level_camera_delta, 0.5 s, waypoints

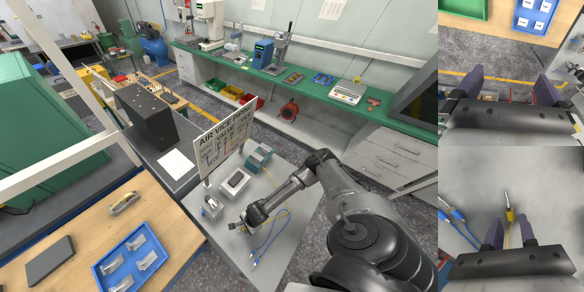R 138 829 164, -14 99 -7, -47 0 88, 31. L -404 320 -150, 0 100 0, 69 0 73, 94. Base. Camera 1717, 0 77 64, 100 0 0

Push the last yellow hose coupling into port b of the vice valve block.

R500523501500502500500 L500500500 B500500500
